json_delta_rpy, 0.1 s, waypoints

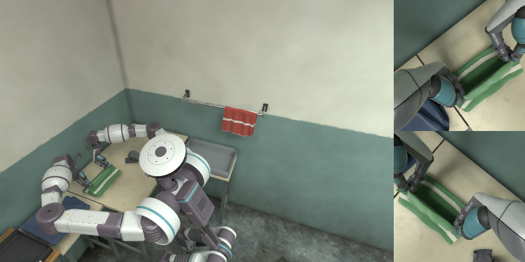R 793 -133 870, -75 -7 -66, 64 21 -74, 0, tips 21 46 154, 31 63 155, 7 62 153. L 774 59 871, -74 -8 -67, -67 7 74, 0, tips 20 -47 154, 31 -64 155, 7 -63 154. Base. Camera -344 633 2093, 35 -72 -59, -90 -44 1

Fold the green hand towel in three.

{"right": {"position": {"x": 20.0, "y": 1.3, "z": -19.8}, "rotation": {"roll": -0.8, "pitch": 4.3, "yaw": 0.2}, "thumb": {"thumb_x": 5.3, "thumb_y": 38.3, "thumb_z": -17.6}, "index": {"index_x": -2.3, "index_y": -25.1, "index_z": -12.5}, "middle": {"middle_x": 0.0, "middle_y": -9.8, "middle_z": -5.1}}, "left": {"position": {"x": 19.9, "y": 1.9, "z": -19.0}, "rotation": {"roll": -0.7, "pitch": 4.6, "yaw": -0.3}, "thumb": {"thumb_x": 5.6, "thumb_y": -41.1, "thumb_z": -18.7}, "index": {"index_x": -3.3, "index_y": 26.8, "index_z": -13.0}, "middle": {"middle_x": -0.2, "middle_y": 9.5, "middle_z": -5.3}}, "base": {"forward": 0.1, "left": 0.0, "turn_left": 0.0}}
